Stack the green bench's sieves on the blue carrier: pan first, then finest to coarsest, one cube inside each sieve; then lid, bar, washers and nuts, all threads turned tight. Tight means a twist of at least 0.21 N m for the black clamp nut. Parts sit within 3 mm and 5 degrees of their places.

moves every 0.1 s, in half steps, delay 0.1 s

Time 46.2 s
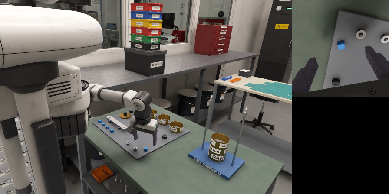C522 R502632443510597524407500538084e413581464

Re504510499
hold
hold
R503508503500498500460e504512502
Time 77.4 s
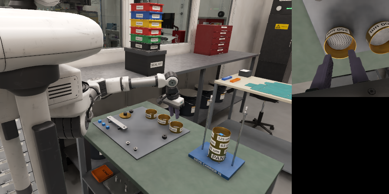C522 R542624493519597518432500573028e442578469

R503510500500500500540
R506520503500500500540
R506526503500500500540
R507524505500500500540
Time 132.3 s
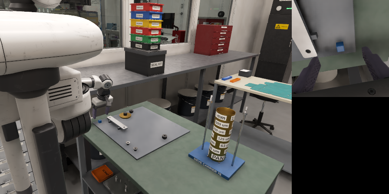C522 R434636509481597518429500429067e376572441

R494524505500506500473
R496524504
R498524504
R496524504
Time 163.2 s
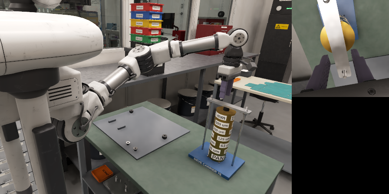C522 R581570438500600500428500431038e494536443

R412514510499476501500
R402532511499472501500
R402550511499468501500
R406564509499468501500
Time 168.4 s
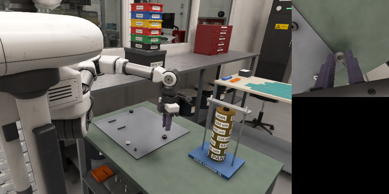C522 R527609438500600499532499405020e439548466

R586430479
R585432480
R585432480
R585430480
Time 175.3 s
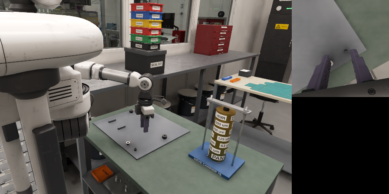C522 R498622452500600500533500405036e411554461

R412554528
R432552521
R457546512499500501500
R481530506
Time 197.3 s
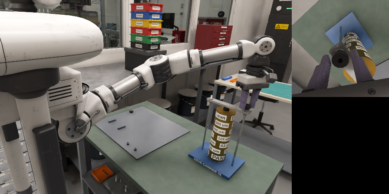C522 R597576421500600500409500459036e511542429

R500500500500384500500
R500500500499382499500
R500500500500382497500
R499500501500384500500
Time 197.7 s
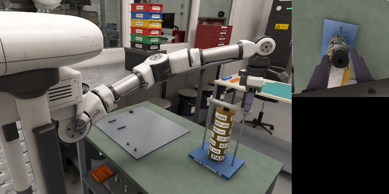C522 R598576421500600500470500405036e511541429

R500500500500384500500
R500500500499382499500
R500500500499382499500
R500500500499382499500
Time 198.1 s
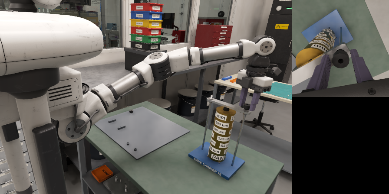C522 R598576421500600500551500414036e510540428

R501500499500384500500
R500500500500384500500
R500500500500382500500
R499500501499382499500
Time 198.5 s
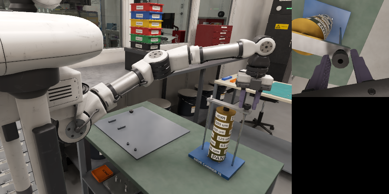C522 R598576421500600500598500480036e510538428

R500500500499384499500
R500500500500384500500
R500500500500382500500
R500500500500390500500
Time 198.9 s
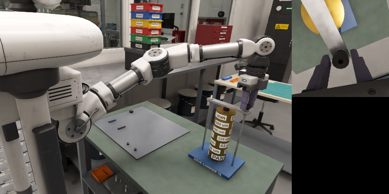C522 R597576421500600500580500560036e509536427

R499500501500430500500
R500500500500472500500
hold
hold
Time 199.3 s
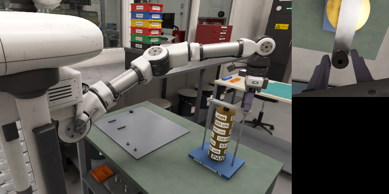C522 R597576421500600500539500592036e509535426

R500500500500502500480
hold
hold
hold
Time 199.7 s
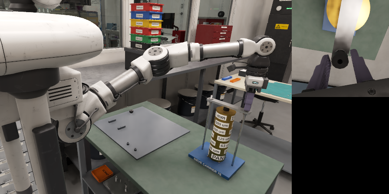C522 R598576421500600500539500592035e509535426

hold
hold
R501500501500506500500
R501500501500546500500
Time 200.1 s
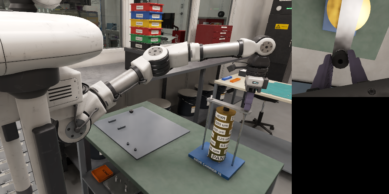C522 R597576421500600500540500592027e509535426

R501500501500588500500
R500500500500612500500
R500500500500618500500
R500500500501618501500
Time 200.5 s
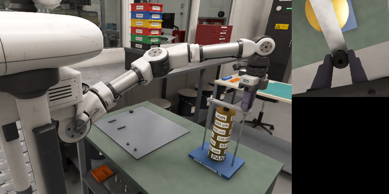C522 R598576421500600500586500552027e509536427

R500500500501616501500
R500500500501616501500
R500500500501618501500
R500500500501618501500
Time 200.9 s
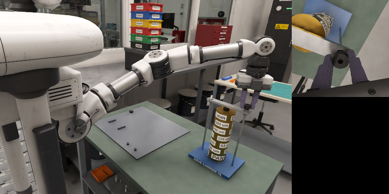C522 R598576421500600500596500471027e510538428

R500500500501616501500
R499500501501616501500
R499500501501618501500
R499500501501618501500
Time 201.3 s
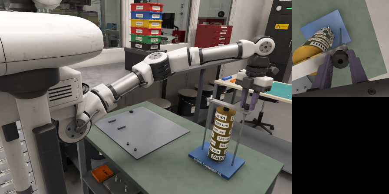C522 R598576421501600500542499409027e510540429

R499500501501616501500
R499500501503616500500
R499500501503618500500
R499500501504618502500
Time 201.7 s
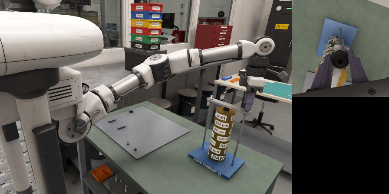C522 R598576421501600499461500408027e510542429

R499500501504616502500
R499500501503616500500
R499500501501616501500
R500500503503618500500
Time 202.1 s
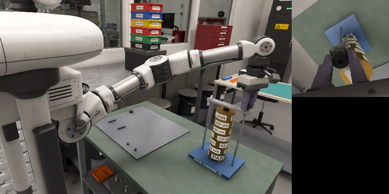C522 R598576421500600500405500468027e511543429

R500500503503618500500
R500500503501616501500
R500500503501616501500
R501500501501616501500
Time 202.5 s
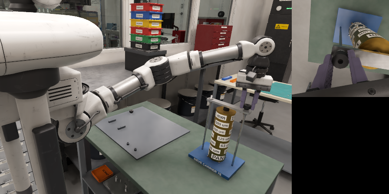C522 R597576421500600500413500549027e511544429

R501500501501616501500
R501500501503618500500
R501500501503610500500
R501500501503570500500
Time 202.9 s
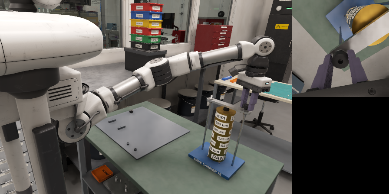C522 R597576421500600499478501597027e511545430

R501500501503528500500
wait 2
R501500501503498500510
R501500501501498499509
hold
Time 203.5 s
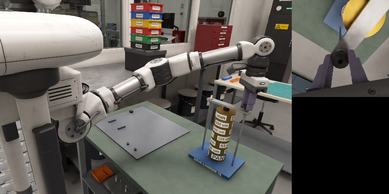C522 R597576421500600500499500600027e512545430

hold
hold
R500500497501500501500
R500500497501492501500
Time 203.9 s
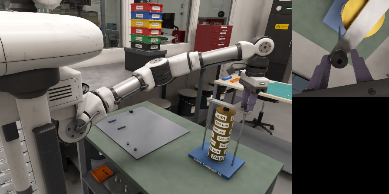C522 R597576422501600500498500600036e511545430

R500500500500450500500
R500500503499406499500
R500500500499382499500
R500500500499378499500
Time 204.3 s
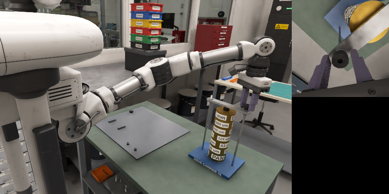C522 R597576421500600500466500594036e512545429

R500500500499376499500
R500500500499376499500
R500500500499376499500
R500500500499376499500
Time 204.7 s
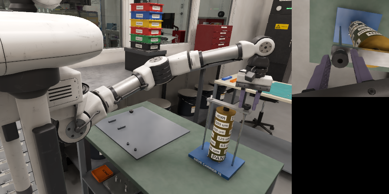C522 R598576421501600500406500533036e511544429

R500500500499376499500
R500500500499376499500
R500500500500376500500
R500500500499376499500
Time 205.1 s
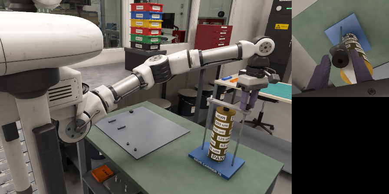C522 R598576421501600500415501448036e511542429

R499500499499378499500
R499500501499376499500
R500498500499376499500
R500500500499376499500
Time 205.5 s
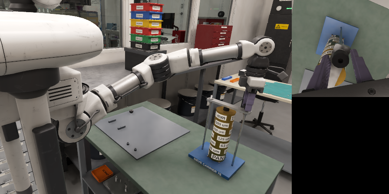C522 R597576421500600500487500401036e510541429

R500500500500376500500
R500500500500376500500
R501500499499378499500
R500500500499378499500
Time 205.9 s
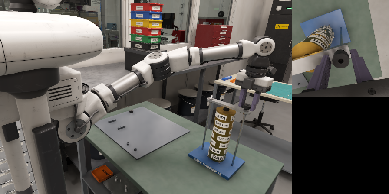C522 R597576421500600500569500427036e510539428

R499500501499376499500
R500500500500376500500
R500500500500376500500
R500500500500376500500
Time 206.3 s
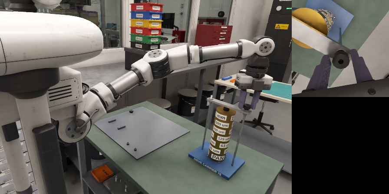C522 R597576421500600500600500507036e509538428

R499500501499376499500
R500500500499384499500
R500500500500426500500
R501500499500472500500
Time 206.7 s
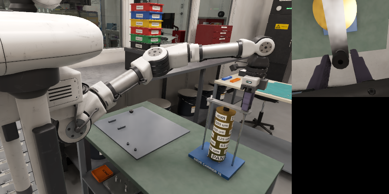C522 R597576421500600500559500581036e509535427

hold
R499500501500500500500
R499500501
R500500500500500500480
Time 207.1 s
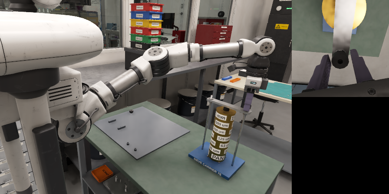C522 R598576421500600500549500587036e509535427

hold
hold
hold
hold
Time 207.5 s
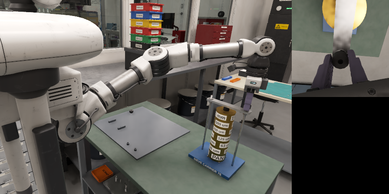C522 R597576421500600500549500587026e509535427

hold
R500500500500508500500
R500500500500548500500
R500500500500594500500
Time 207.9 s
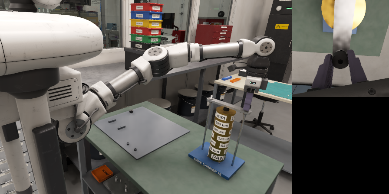C522 R597576421500600500553500585026e509535427

R500500500501618501500
R500500500501624501500
R500500500501624501500
R500500500500624500500
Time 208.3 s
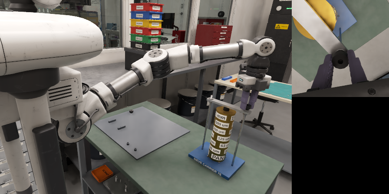C522 R598576421500600500598500518025e509537427

R500500500500624500500
R500500500501624501500
R500500500501624501500
R500500500501624501500
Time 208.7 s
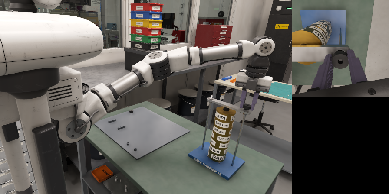C522 R598576421501600500576500435025e510539428

R499500501501624501500
R499500501501624501500
R499500501501624501500
R500500500501622501500
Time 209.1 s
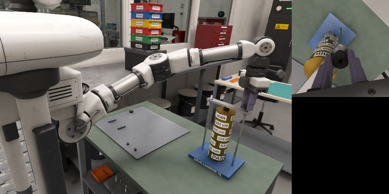C522 R598576421500600500497500400025e510541429

R500500500501622501500
R500500500501624501500
R500500500501624501500
R500500500501624501500
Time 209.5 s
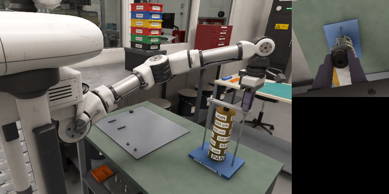C522 R598576421500600500421500438025e511543429

R500500500501624501500
R500500500501624501500
R500498500501624501500
R500498500501624501500
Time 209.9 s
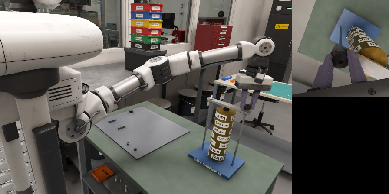C522 R598577421501600500402501522025e511544429

R500498500503624500500
R500498500503624500500
R500498500503624500500
R500498500503616500500
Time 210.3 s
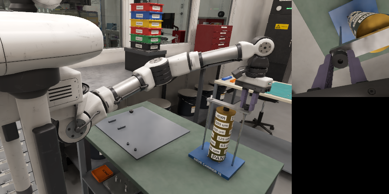C522 R597577421501600499455501590025e511545430

R500498500503574500500
R500498500503530500500
hold
hold
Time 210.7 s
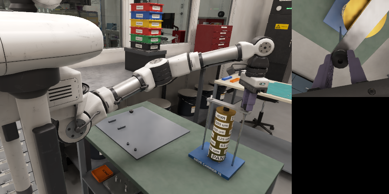C522 R597577421500600499498501600025e512545430

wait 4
R500496500
hold
hold
R500496500503500500511
hold
hold
R500498500
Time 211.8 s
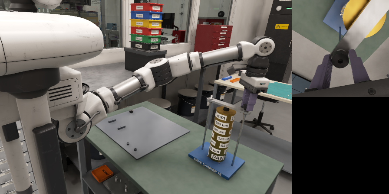C522 R598576421500600500498500600036e512545430

hold
hold
R500502500500474500500
R500500500499428499500
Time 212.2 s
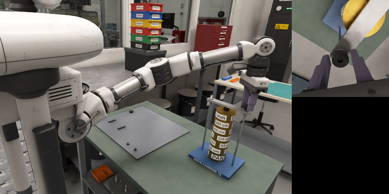C522 R598576421500600501497499600036e512545429

R500500500499392499500
R499500501499380499500
R500500500499378499500
R500500500499378499500
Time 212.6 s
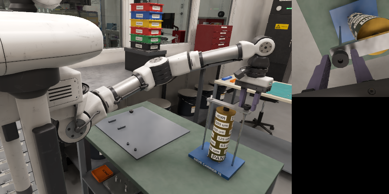C522 R597576421501600500430500571036e511544429

R500500500497378500500
R500500500499378499500
R500500500500378500500
R500500500500380500500
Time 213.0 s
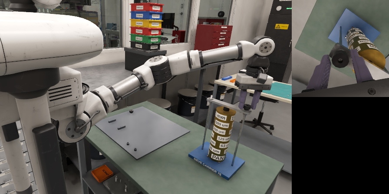C522 R598576421501600500400501492036e511543429

R500500500499380499500
R500500500499378499500
R500500500499378499500
R500500500499378499500
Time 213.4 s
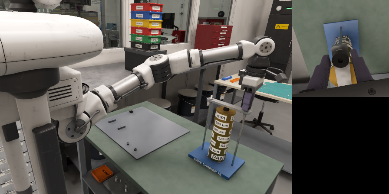C522 R598576421500600500442500418036e511542429

R500500500499378499500
R500500500500378500500
R500500500500380500500
R500500500500380500500
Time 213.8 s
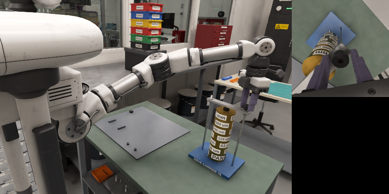C522 R598576421500600500525500403036e510541428

R499500501499378499500
R500500500500378497500
R500500500501378499500
R500500500500378500500
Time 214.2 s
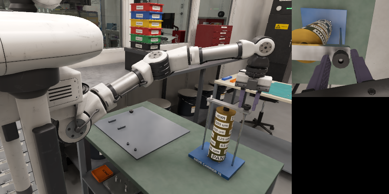C522 R597576421501600500590500457036e510539428

R500500500499378499500
R500500500499378499500
R500500500499378499500
R500500500499380499500
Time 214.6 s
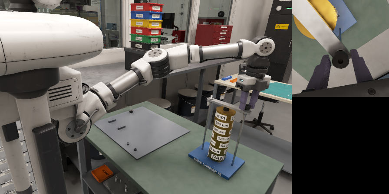C522 R598576421500600500591499542036e509537428

R500500500500406500500
R500500500500450500500
hold
hold
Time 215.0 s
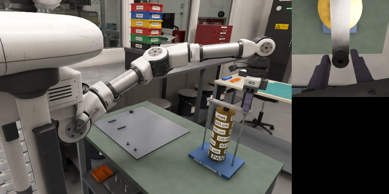C522 R598576421501600500556499583036e509535427

hold
hold
hold
R499502501
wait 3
